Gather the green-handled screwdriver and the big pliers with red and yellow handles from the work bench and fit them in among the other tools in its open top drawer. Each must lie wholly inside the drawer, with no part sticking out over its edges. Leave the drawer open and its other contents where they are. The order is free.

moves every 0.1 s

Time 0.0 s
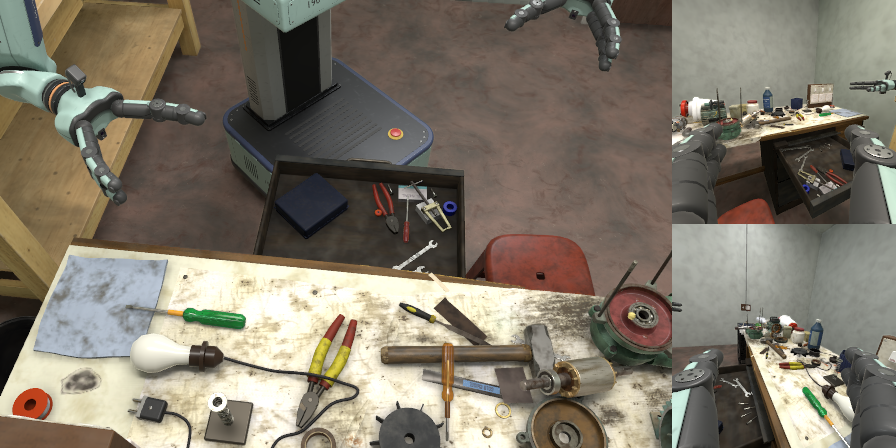C555 R432660397584507447447495415152t500408677i515590678m485590678e399571448 L607664467451507413413495549152t500592677i515409678m485409678e638576560

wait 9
R500500499
R501502495501499502500t500504500i500497500m500497500
R503505490501498505500t500507500i500493500m500493500
R505508484501498507500t500510500i500490500m500490500
R506510480502498509500t500510500i500489500m500489500
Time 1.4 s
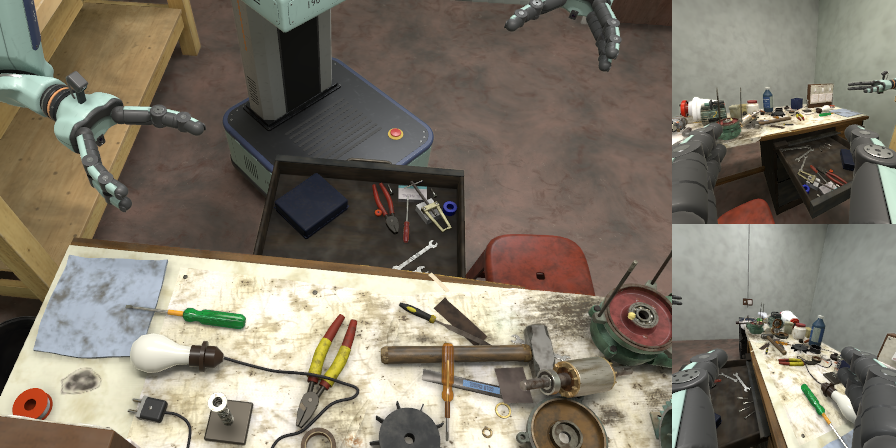C555 R433662395585511448449494414149t500414677i515585679m485585679e402571445 L607664467451507413413495549152t500592677i515409678m485409678e638576560

R506511478503498510500t500509500i500490500m500490500
R507511477503497511500t500507499i500490499m500490499
R507512476503497511500t500506499i500490499m500490499
R507512476502497511500t500506500i500490500m500490500
R506511478502498511500t500507500i500489500m500489500
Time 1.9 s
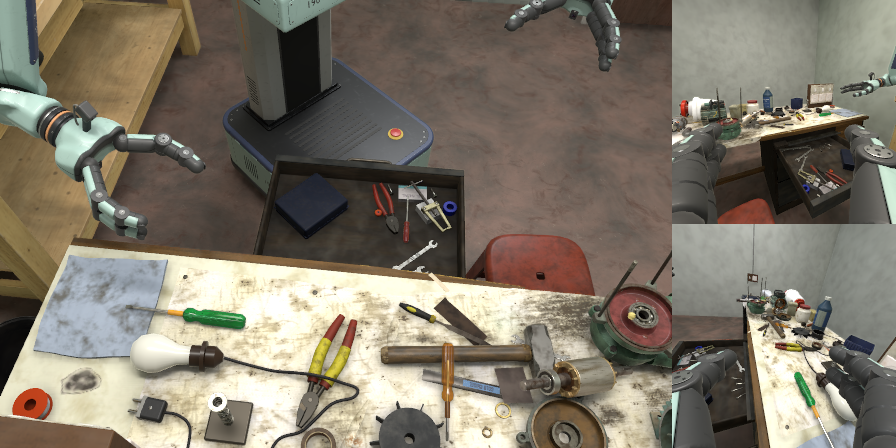C555 R436669382584530454456489411117t500427676i515567678m485567678e411569439 L607664467451507413413495549152t500592677i515409678m485409678e638576560

R506510479503498511500t500508500i500489500m500489500
R506510478503497511500t500508500i500488500m500488500
R506511478503497511500t500508500i500488500m500488500
R507512478503497511500t500508500i500488498m500488498
R507512478502498511500t500509500i500488493m500488493
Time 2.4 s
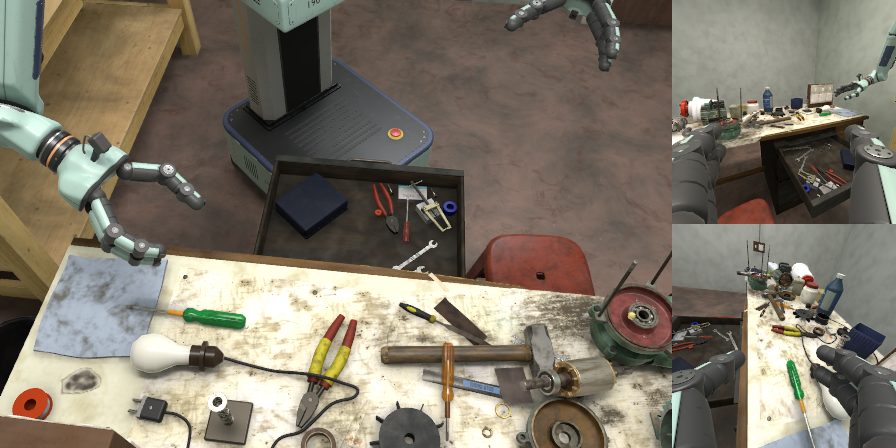C555 R439675370579548461463486408088t500439677i515550678m485550678e420569433 L607664467451507413413495549152t500592677i515409678m485409678e638576560

R507512478502498511500t500509500i500489488m500489488
R507513479503497511500t500509500i500489485m500489485
R508513481503497511500t500510497i500490488m500490488
R508514483502497511500t500510492i500490493m500490493
R508516485502498511500t500511487i500497498m500497498
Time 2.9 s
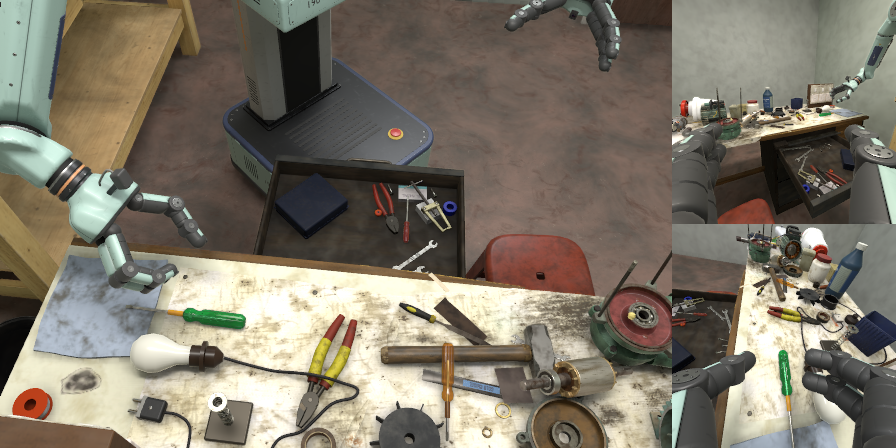C555 R442682361571562467470484406058t500452675i515533661m485533661e430571428 L607664467451507413413495549152t500592677i515409678m485409678e638576560

R507517485502498511500t500510485i500497500m500497500
R508518487503497511500t500510489i500496500m500496500e524508489
R509520489503497511500t500509494
R510522491502497511500t500508499
R509522493502497511500t500497503
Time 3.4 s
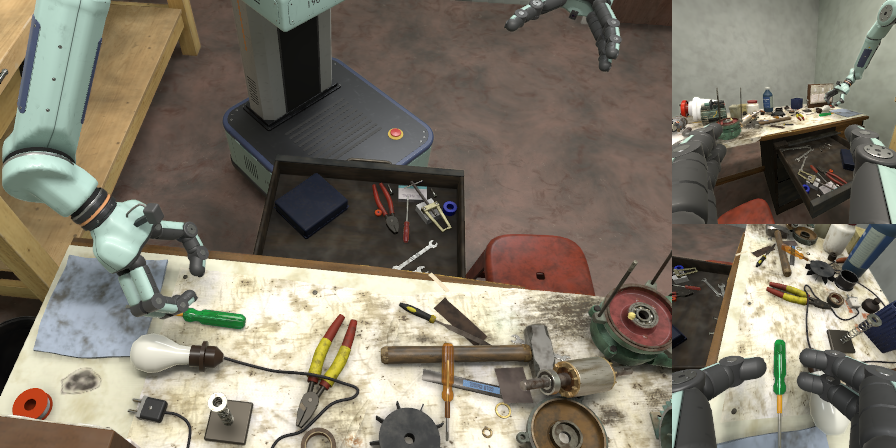C555 R447693354559577475479484403035t500469658i515527660m485526660e441576422 L607664467451507413413495549152t500592677i515409678m485409678e638576560

R508519495502498510500t500501500i500495498m500495498
R507517497502498508500t500503499i500500501m500500501
R505514498501499506500i500501500m500501500
R503510498501499505500
R502505499t500501500i500501500m500501500
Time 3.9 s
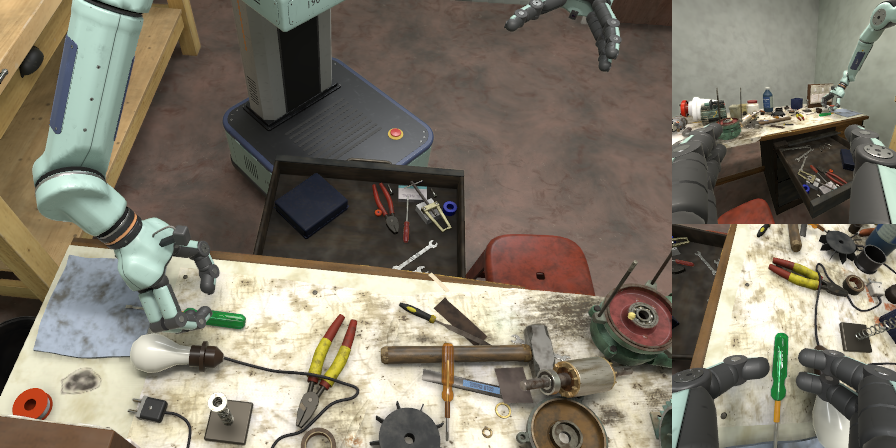C555 R449702352549585479485485402031t500472658i515526660m485526660e448580420 L607664467451507413413495549152t500592677i515409678m485409678e638576560

hold
hold
hold
hold
R503508500
R505516499500501500500
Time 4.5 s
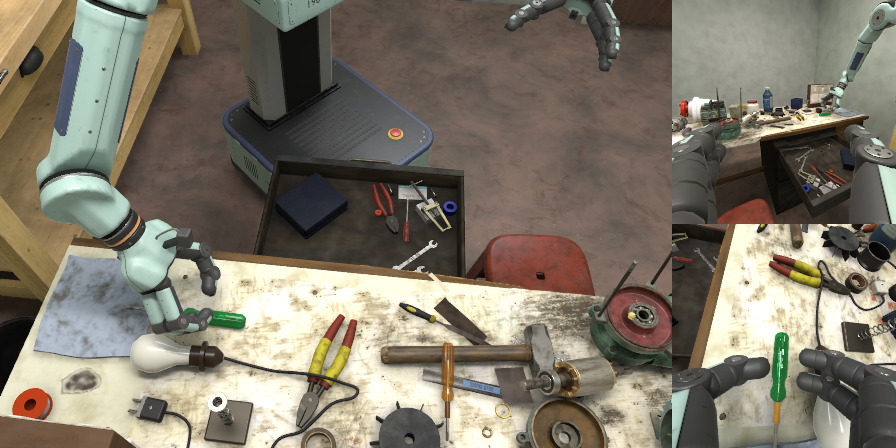C555 R450702352548585480485485402031t500472659i515526660m485526660e449580419 L607664467451507413413495549152t500592677i515409678m485409678e638576560

R505518499
R503515499
R501513499
R501513499
R500513500
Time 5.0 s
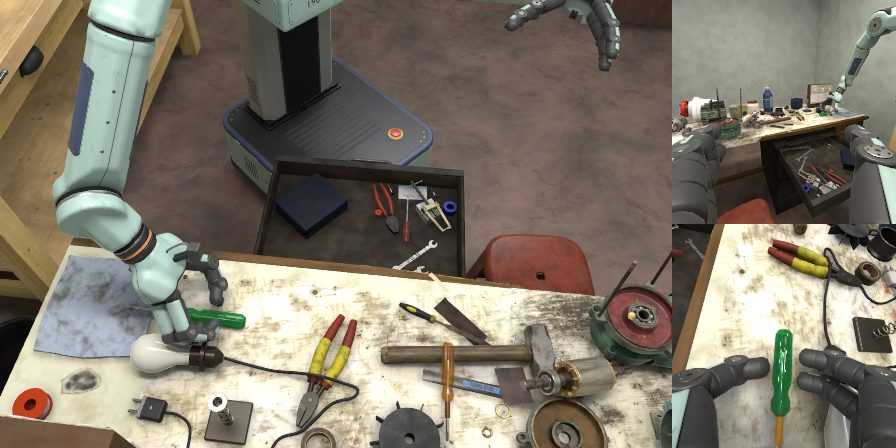C555 R451710351548585479484485402031t500472659i515526660m485526660e449587418 L607664467451507413413495549152t500592677i515409678m485409678e638576560

R500512501
R499507500
hold
hold
Rt500502500i500499500m500499501
Rt500505500i500495500m500496501
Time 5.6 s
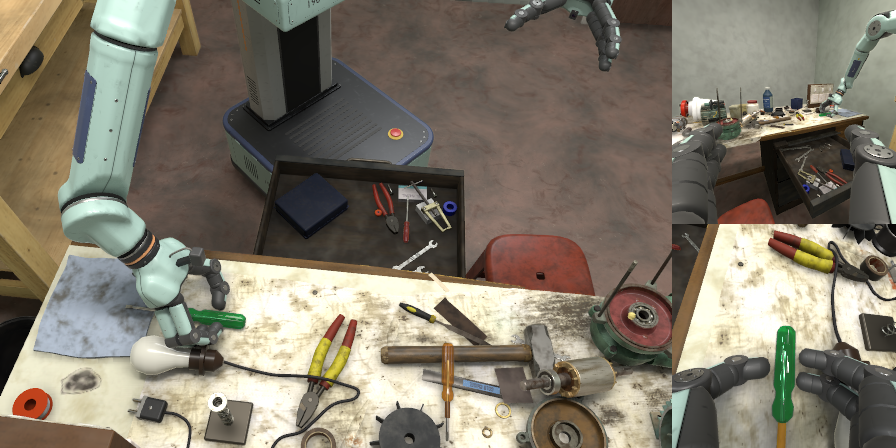C555 R452714351548585479484485402031t500472658i515526660m485526659e448589417 L607664467451507413413495549152t500592677i515409678m485409678e638576560

hold
Rt500504500i500495500m500496500
Rt500503500i500495500m500495500
Ri500495500
Rt500503500i500500501m500495500
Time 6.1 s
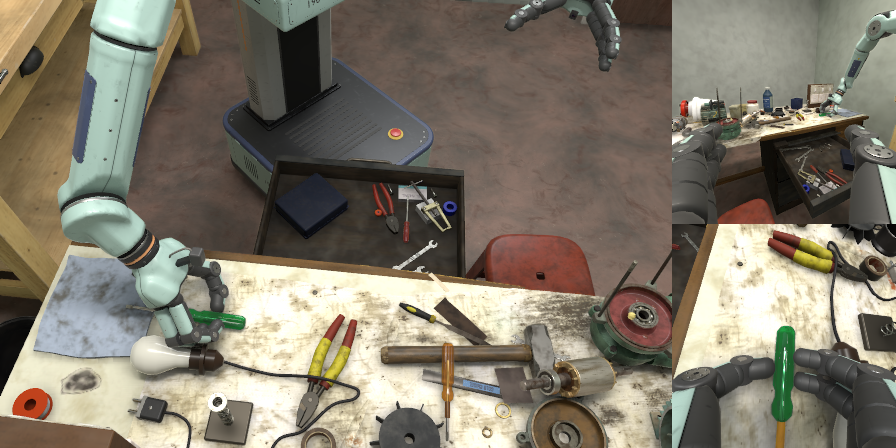C555 R451714351548585479484485402019t500478659i515519660m485522659e448589417 L607664467451507413413495549152t500592677i515409678m485409678e638576560

Rt500498500i500501500m500496501
Rt500501499i500498499m500499500
Rt500505496i500493497m500495498
Rt500511494i500490495m500492496
Rt500512494i500489495m500491496
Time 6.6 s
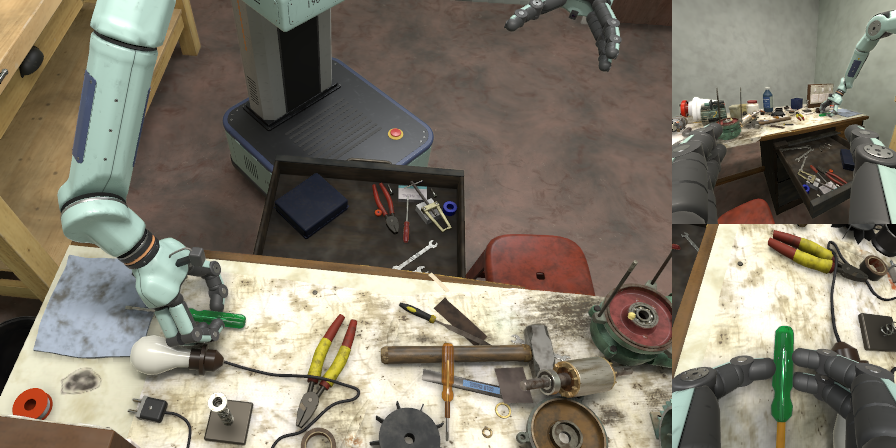C555 R451714351548585479484485402017t500479658i515518660m485520659e448589417 L607664467451507413413495549152t500592677i515409678m485409678e638576560

Rt500512494m500491496
Ri500488495m500491497
Rt500512494
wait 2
R500497501
R500493501
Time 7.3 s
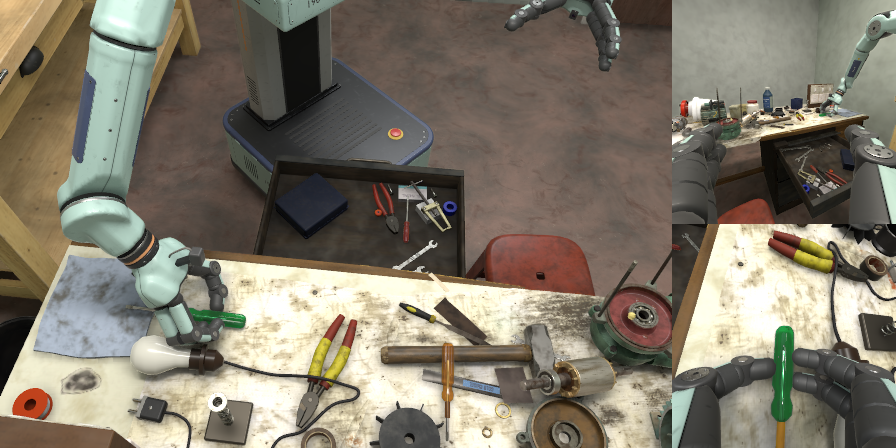C555 R451714351548585479484485402017t500479658i515518660m485519659e448589417 L607664467451507413413495549152t500592677i515409678m485409678e638576560

R501488500t500511495i500489495m500492497e504492501
R501486500t500508496i500491496m500494498e505490502
R502481501e504484504
R505477504500501500500t500510495i500490495m500493497e505478506
R512480511500506500500t500511494i500489494m500492496e509471508
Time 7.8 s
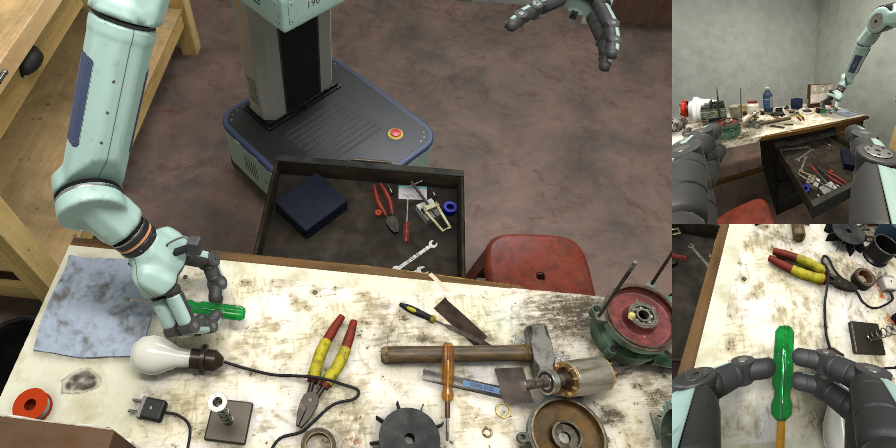C555 R452706352548585479483485403017t500479659i515518661m485519660e450581419 L607664467451507413413495549152t500592677i515409678m485409678e638576560

R520489520500513500500t500512493i500488493m500491495e513467510
R528495526500517500500e515466512
R530498529500518500500t500513493i500487493m500490496
R529499528501516500500
R526500526501515500500e507479510
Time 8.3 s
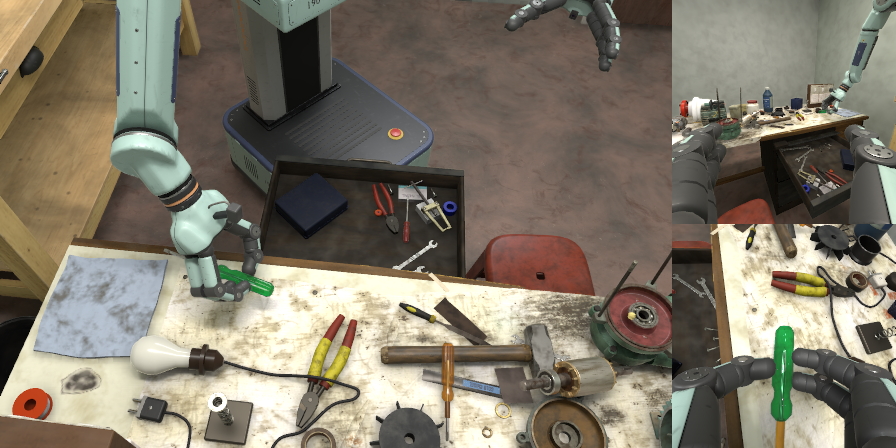C555 R466703364540585466458485411016t500479659i515518660m485519659e457565425 L607664467451507413413495549152t500592677i515409678m485409678e638576560

R525500524501514500500e512484508
R524500524501514500500e526487506
R525500523500513500500e542491506
R526500523500514500500e548494507
R527500524500516500500e548494510
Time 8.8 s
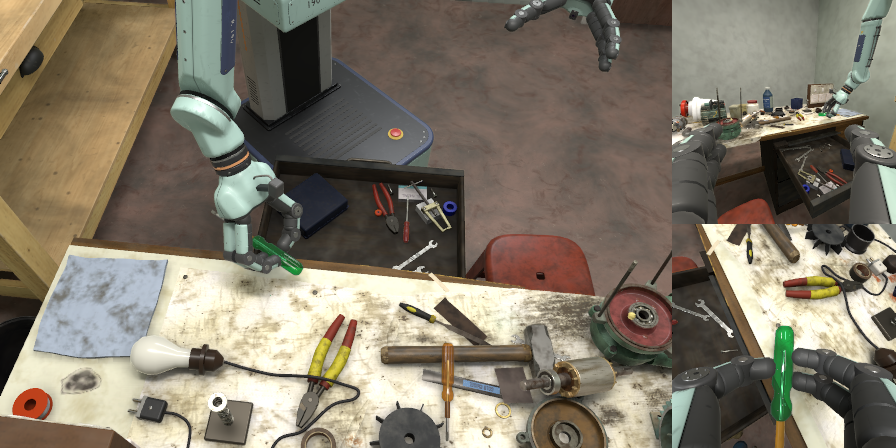C555 R477703375532585459439486422016t500479659i515518660m485519660e472559428 L607664467451507413413495549152t500592677i515409678m485409678e638576560

R528499526500517500500e550494513
R530500528500518501500e555497517
R532499529500519501500e559498522
R532500529500519500500e561500527
R530500527500518500500e557502529
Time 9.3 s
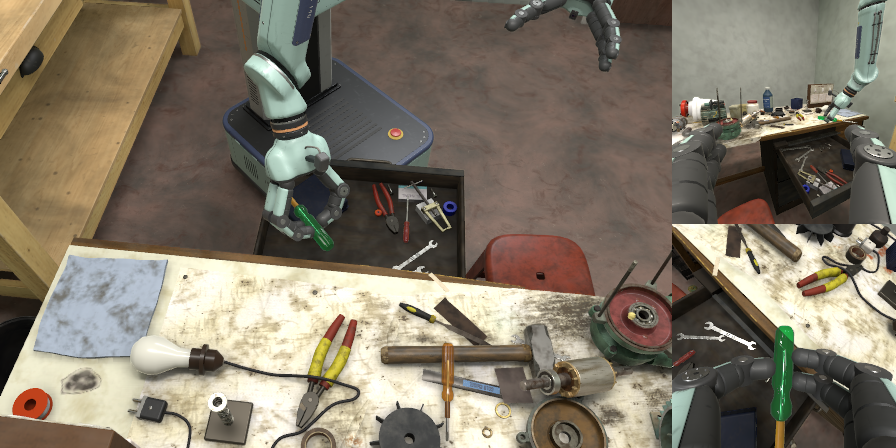C555 R492703389518585451418486445016t500479659i515518660m485519660e500557437 L607664467451507413413495549152t500592677i515409678m485409678e638576560

R524502522500515501500
R520503518500513501500e550508530
R518506517500512500500e560517538
R519509517500513500500e568526549
R519513517500513500500e566534553
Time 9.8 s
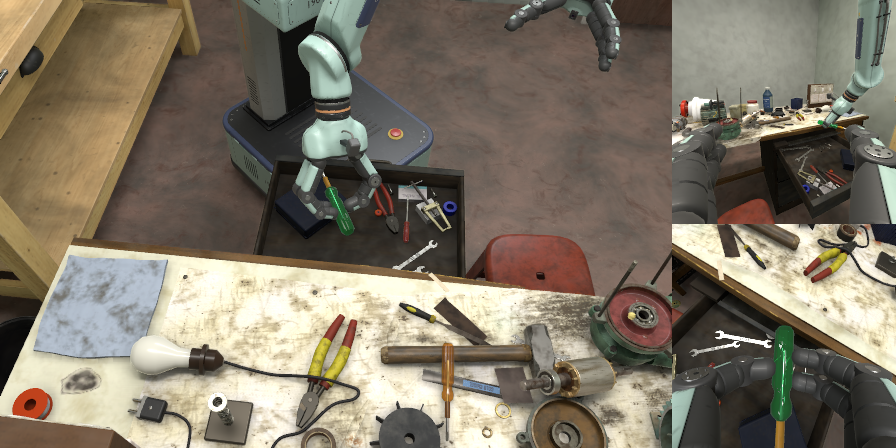C555 R505705400503586449406486470016t500479659i515518660m485519660e530564455 L607664467451507413413495549152t500592677i515409678m485409678e638576560

R517521515499512501500e558542550
R515529513499511501500e549549545
R513536511500511500500e539553538
R510539510500510500500e530553532
R507536508500508500500e521546524
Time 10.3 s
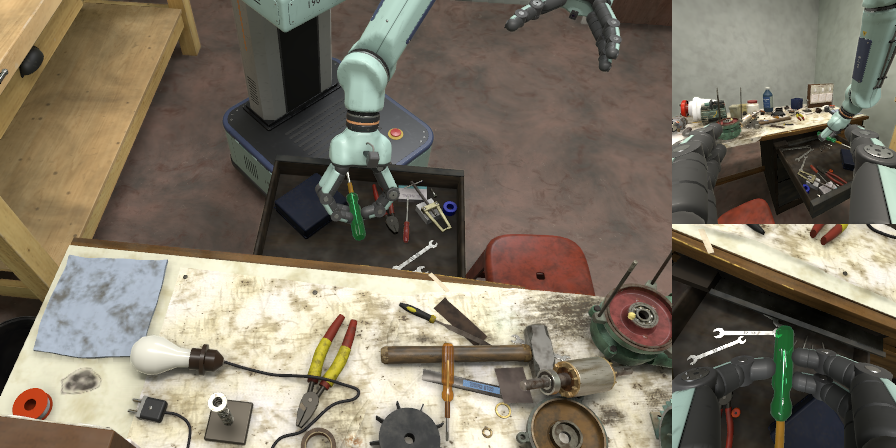C555 R511719406493585448402485488016t500479659i515518660m485519660e554588476 L607664467451507413413495549152t500592677i515409678m485409678e638576560

R505528505500506500500e513536517
R504517503500504500500
hold
hold
hold
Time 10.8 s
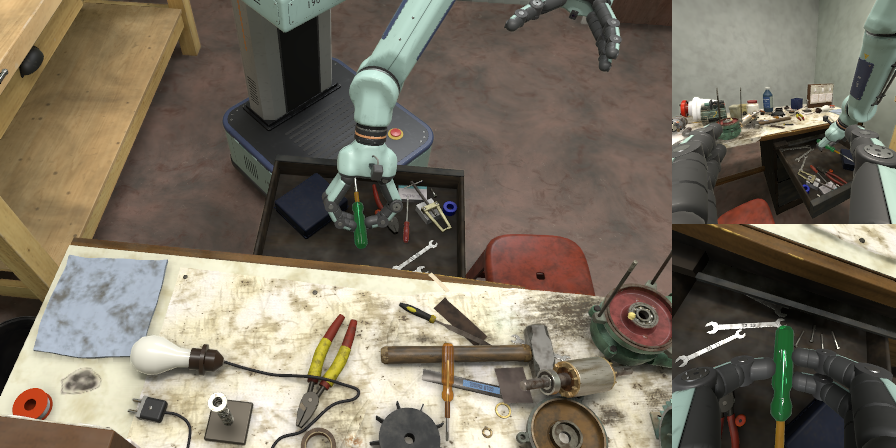C555 R514729408489585449401485496016t500479659i515518660m485519660e557598481 L607664467451507413413495549152t500592677i515409678m485409678e638576560

hold
R499511500500502500500
R499522500500503500500e504527505
R499529501e506537511
R500528501e505539514 Le500501501
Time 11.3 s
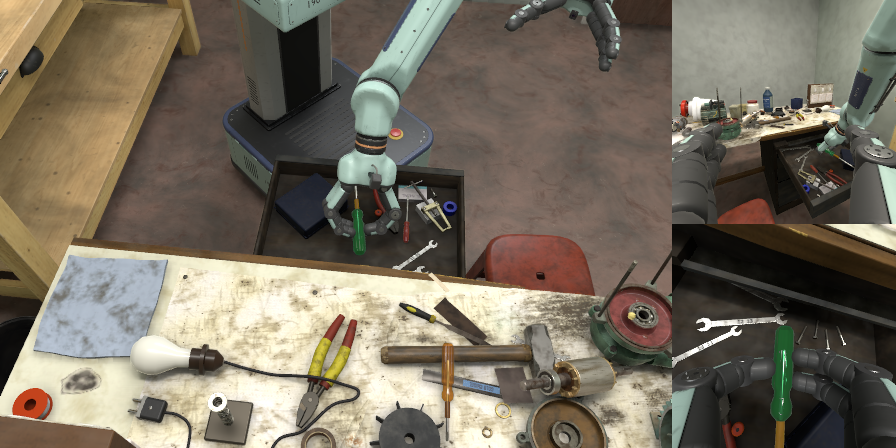C555 R513737408488585449401485499016t500479659i515518660m485519660e559607483 L607664467451507413413495549152t500592677i515409678m485409678e638576560

R500524501e503536513
R500518500e502529513
R500515500
R500511500
R500506500
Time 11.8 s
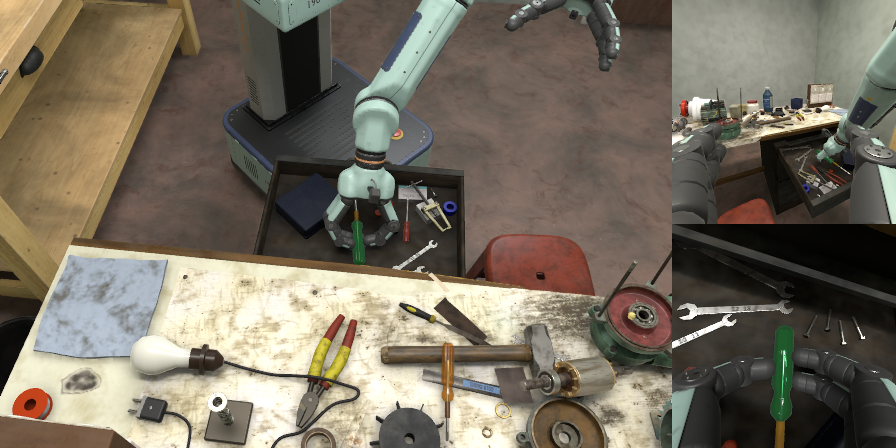C555 R513747408488585449401485499016t500479659i515518660m485519660e560621488 L607664467451507413413495549152t500592677i515409678m485409678e638576560

hold
R500500500
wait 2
Rt500507497i500493497m500495498
Rt500500499i500499500m500499500
Rt500499500i500501500m500501500
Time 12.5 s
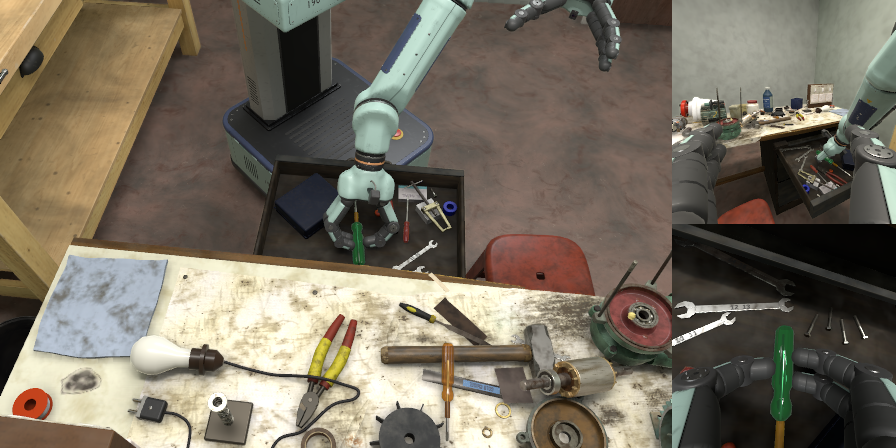C555 R513747408488585449401485498017t500479659i515518661m485519660e560621488 L607664467451507413413495549152t500592677i515409678m485409678e638576560

Rt500499500
Rt500499500i500502500m500501500
Rt500499500i500502500m500501500
Rt500495500i500505500m500505500
Rt500495500
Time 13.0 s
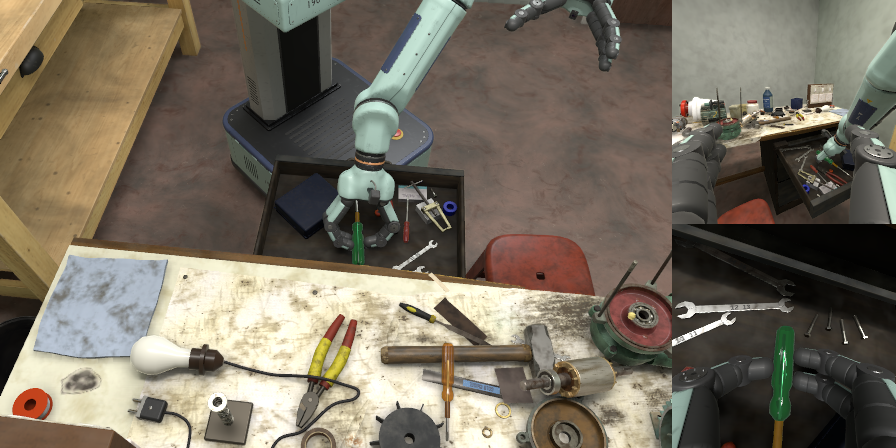C555 R513747408488585449401485498022t500476659i515521661m485521660e560621488 L607664467451507413413495549152t500592677i515409678m485409678e638576560

Rt500497500i500504500m500503500
hold
Rt500501500
Ri500500499
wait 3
R500492500e502498507
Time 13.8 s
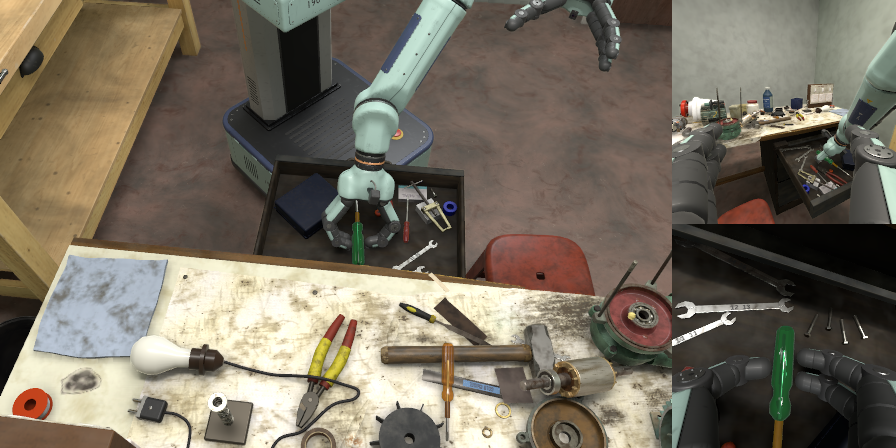C555 R513747408488585449401485498028t500474659i515524660m485524660e560621488 L607664467451507413413495549152t500592677i515409678m485409678e638576560

R500483500e503493510
R500474500
R500469500t500499500i500502500m500502500e503474505
R500463498500501500500t500495500i500506500m500505500e503470505
R499457495501502499500t500491500i500509500m500508500e500463501
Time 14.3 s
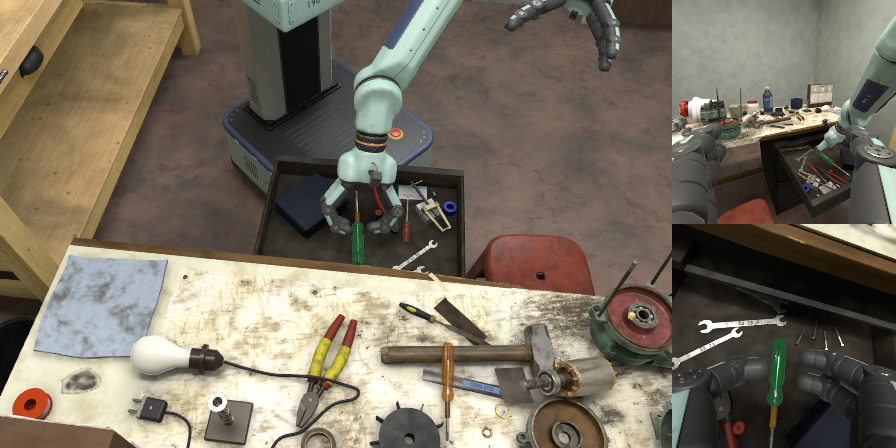C555 R513731408488585449401485499033t500471659i515527660m485527660e561612492 L607664467451507413413495549152t500592677i515409678m485409678e638576560

R499451492503504499500t500489503i500511503m500511503e495449491
R498450490505506499500i500509504m500509504e488439481
R498452488505507498500t500496502e483435477
R497457487505507498500i500502502e478438475
R498463486505506499500e474444474
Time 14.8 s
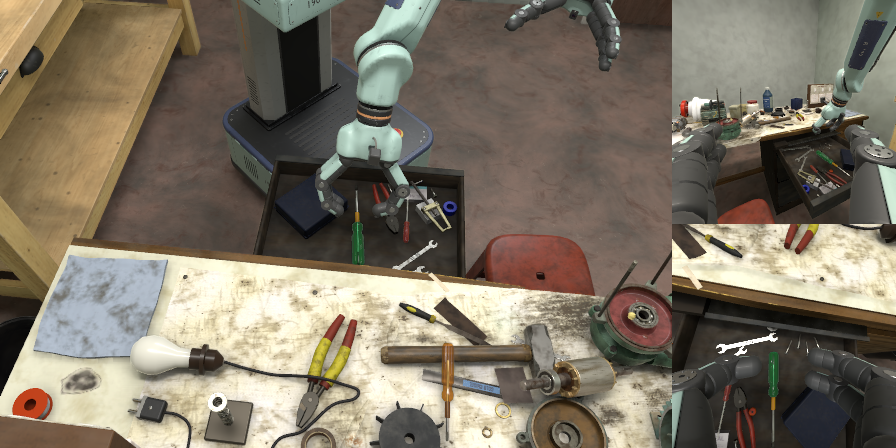C555 R512707402486589458401489508052t500462661i515537664m485537664e555582484 L607664467451507413413495549152t500592677i515409678m485409678e638576560

R498472484504505499500e473456473
R497481483503504499500e474467472
R497486482503504499500e477475475
R497486482502504499500e483483482
R497487480502504499500e494497491
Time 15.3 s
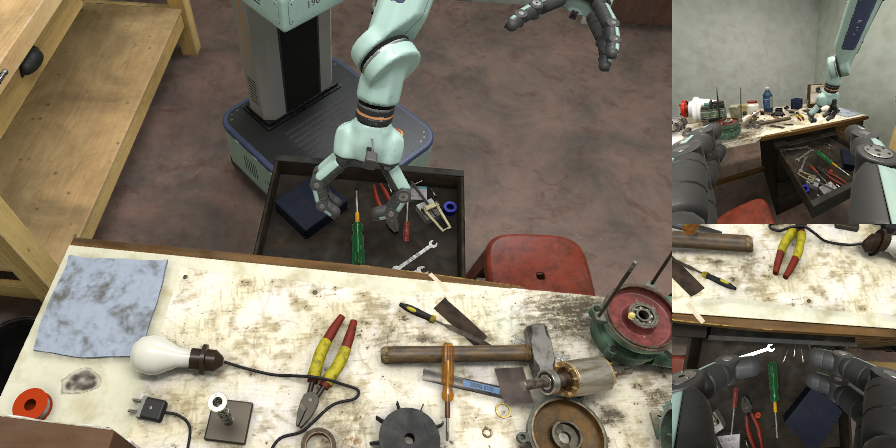C555 R511698394485592463402490515052t500462661i515537664m485537664e543566472 L607664467451507413413495549152t500592677i515409678m485409678e638576560

R495489468504505498500e502515490
R492493456505507498500
R489497448505508498500
R489500445505507497500
R489503444505507497500
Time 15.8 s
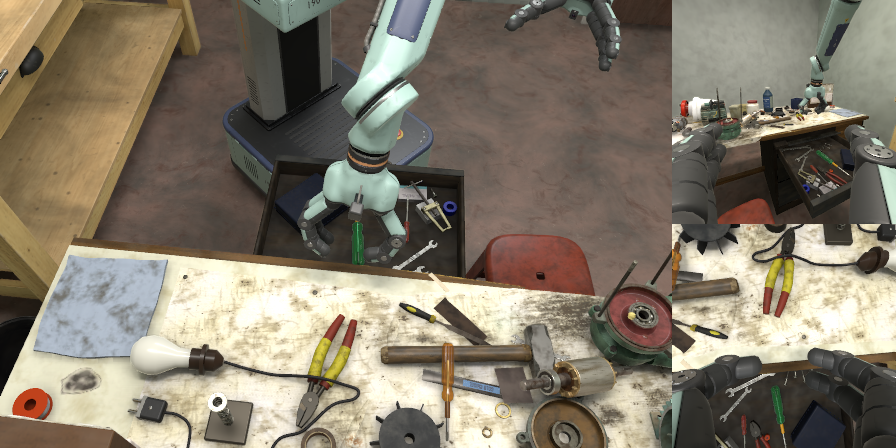C555 R507695372485595472404492526052t500462661i515537664m485537664e541578460 L607664467451507413413495549152t500592677i515409678m485409678e638576560

R489505444504507497500
R490507447503506497500
R491507450503505497500
R493507455503505497500
R494507459502504497500
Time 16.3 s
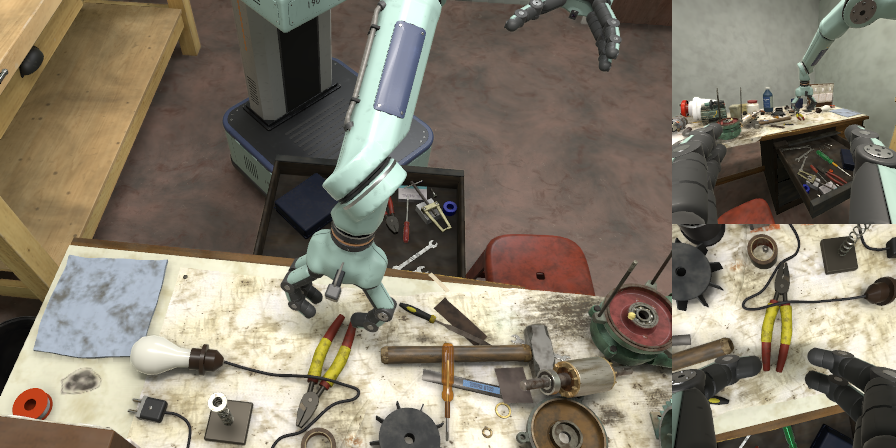C555 R501699346486597482407493536052t500462661i515537664m485537664e527595438 L607664467451507413413495549152t500592677i515409678m485409678e638576560

R494506463501504497500
R495505469501503497500
R497504477501502498500
R499502487
R500500495499500499500
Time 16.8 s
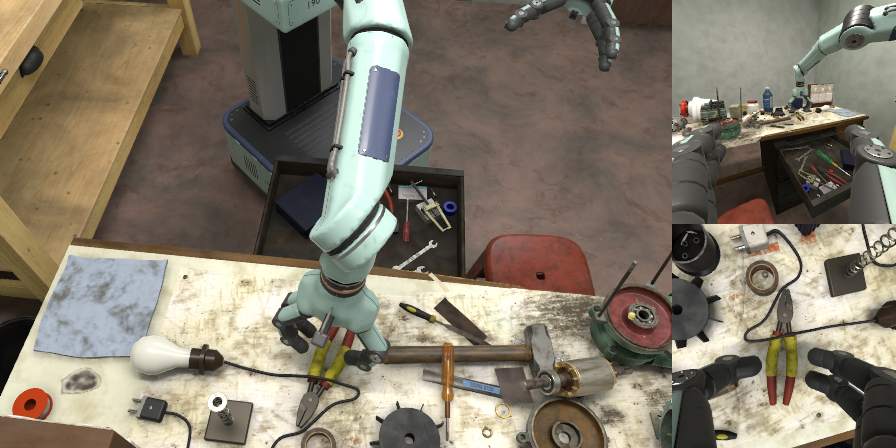C555 R499701332488598485409495541052t500462661i515537664m485537664e512606427 L607664467451507413413495549152t500592677i515409678m485409678e638576560

R500499499
hold
hold
R499509498
R497517496
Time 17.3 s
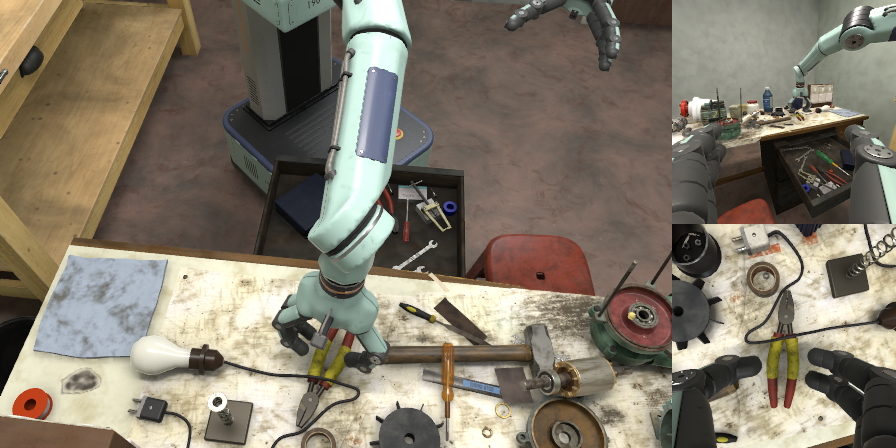C555 R499702331489598484409496541052t500462661i515537664m485537664e512607427 L607664467451507413413495549152t500592677i515409678m485409678e638576560

R496520496
R498517497
R499515499
R500514499
R500513499
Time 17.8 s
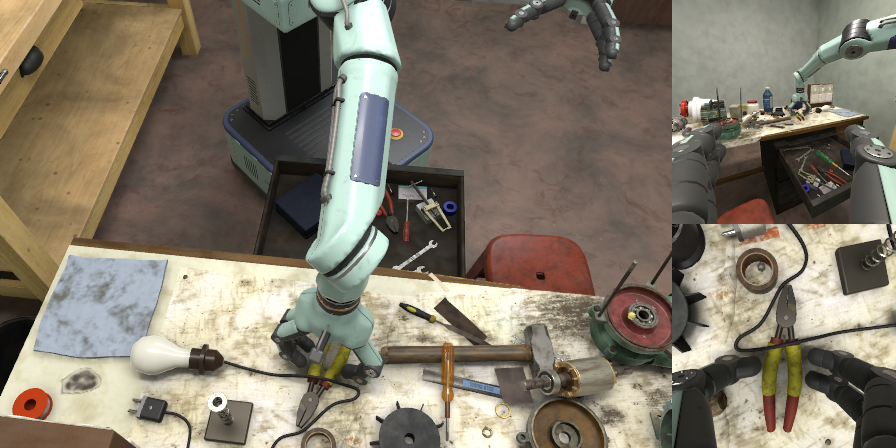C555 R497712330489598484409496541052t500462661i515537664m485537664e509614425 L607664467451507413413495549152t500592677i515409678m485409678e638576560

R500512500t500502498i500498497m500498497
R500508500t500506497i500495496m500495496
R500505500
R500504500t500503498i500496498m500495498
R500504500t500496502i500496499m500501500
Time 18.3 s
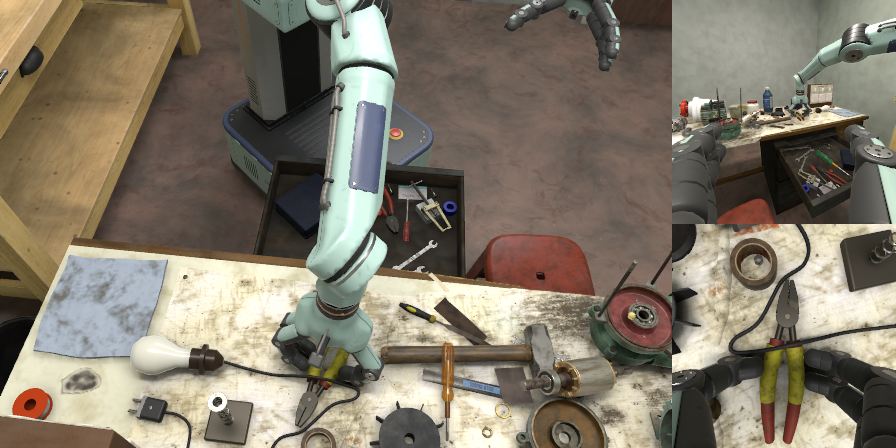C555 R497715330488598484409496541044t500466659i515532660m485534660e508616424 L607664467451507413413495549152t500592677i515409678m485409678e638576560

Ri500495500m500501501
Ri500495500
Ri500495500
Ri500495500
Rt500502499i500498499m500498500
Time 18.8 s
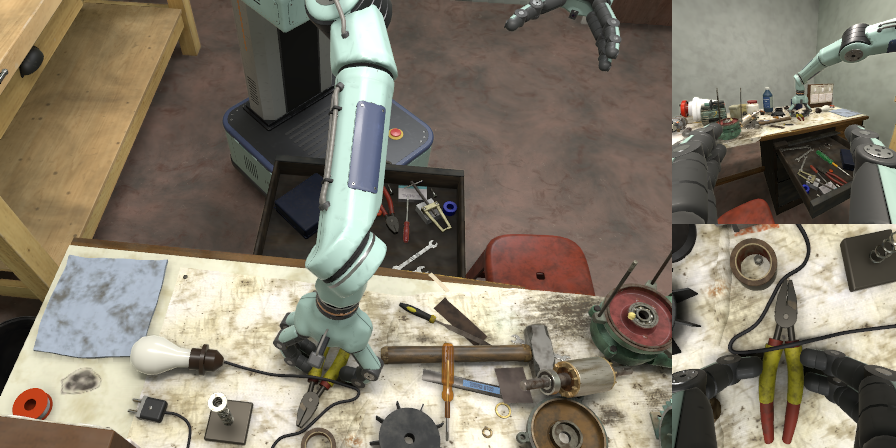C555 R497715330489598484409496541043t500465659i515526660m485534660e507616424 L607664467451507413413495549152t500592677i515409678m485409678e638576560

Rt500507497i500495497m500494498
Rt500512495i500492496m500490497
R499502504t500513495i500491496m500489497
R496499511t500514495i500489496m500488497e515492507
R496497519
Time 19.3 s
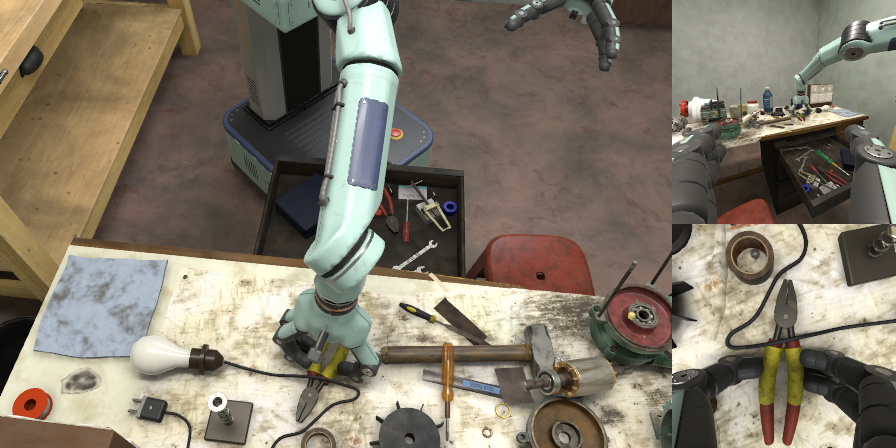C555 R496715333489598484409496541039t500467658i515526659m485532659e510615426 L607664467451507413413495549152t500592677i515409678m485409678e638576560

R498496524
R505496527i500488496m500489497
R510496530
R514496533
R514493533
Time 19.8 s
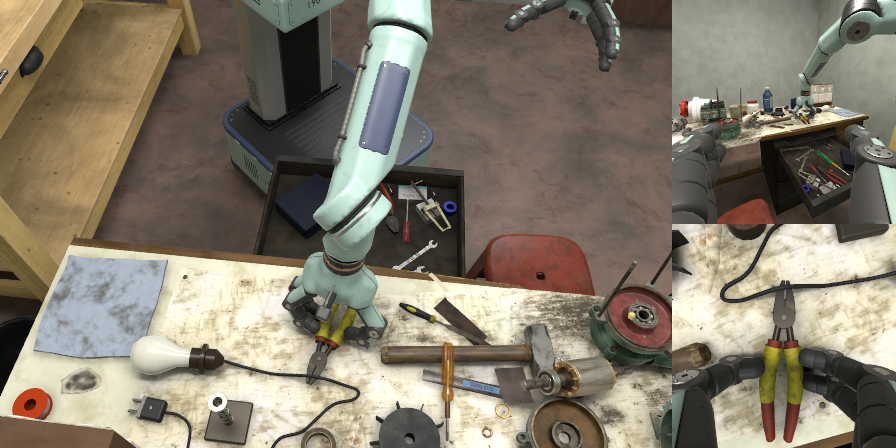C555 R501714348489598484409497541038t500467659i515525660m485531660e524604434 L607664467451507413413495549152t500592677i515409678m485409678e638576560

R514488533t500514494i500488494m500488496
R515479532
R516476531501497500500
R517481528501491501500e516474523
R518489527501486501500e513479520
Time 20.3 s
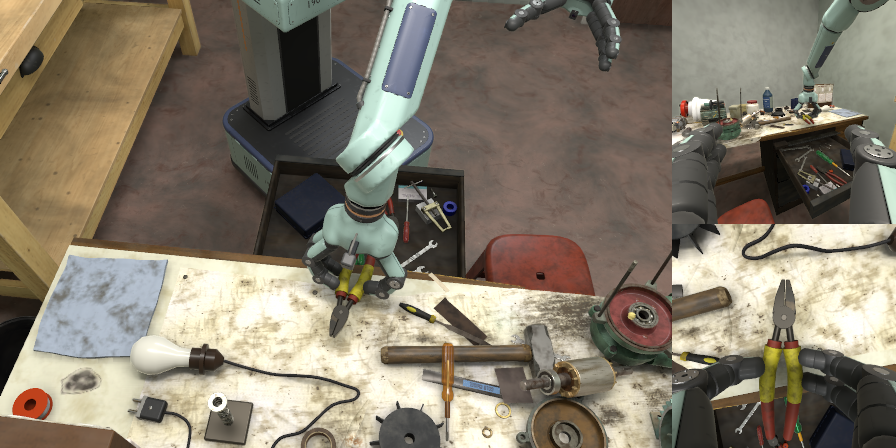C555 R509705364490598483406496533038t500467659i515525660m485531660e534590447 L607664467451507413413495549152t500592677i515409678m485409678e638576560

R521494527501482500500
R523497529501480500500
R523497529501480500500
R522497529501480500500
R522497528501480500500
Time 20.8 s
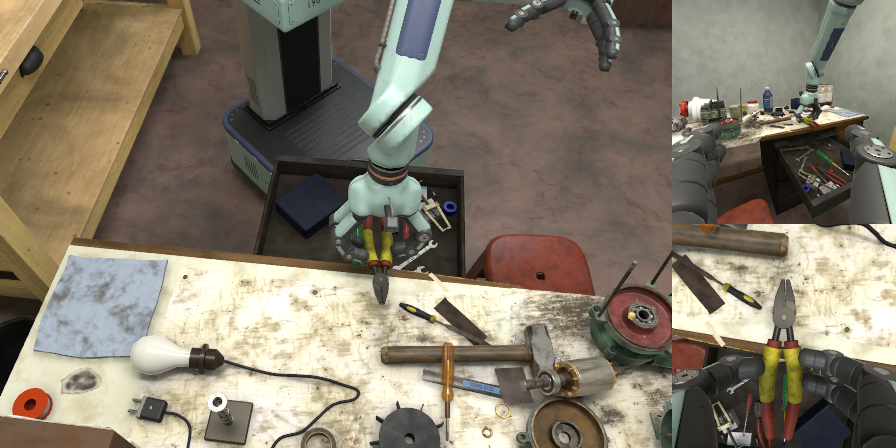C555 R520704377496598481400496501038t500467659i515525660m485531660e537577455 L607664467451507413413495549152t500592677i515409678m485409678e638576560

R522497528501480500500
R522497528500480500500
R522498528500480500500
R521500527501481500500e495484506
R518505524501481500500e493488501
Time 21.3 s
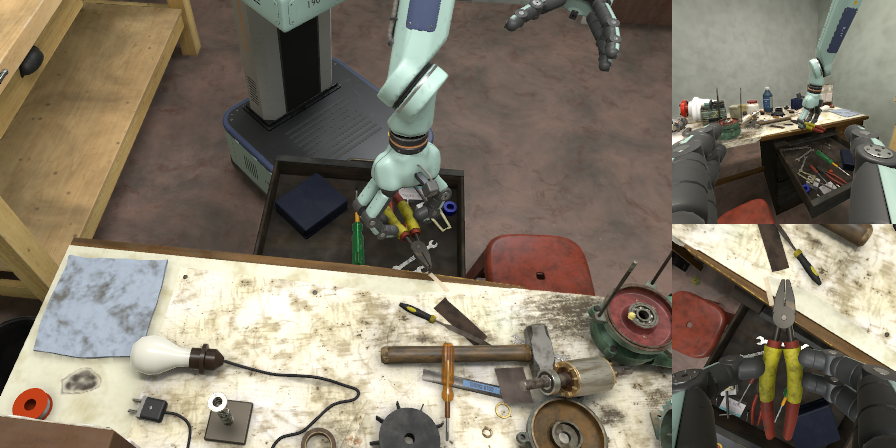C555 R531704391502598481406495466038t500467659i515525660m485531660e535566460 L607664467451507413413495549152t500592677i515409678m485409678e638576560

R516510520501481499500e491493494
R512520516501483499500e489501485
R509531512501487500500
R506540508500490500500
R503543504500491499500
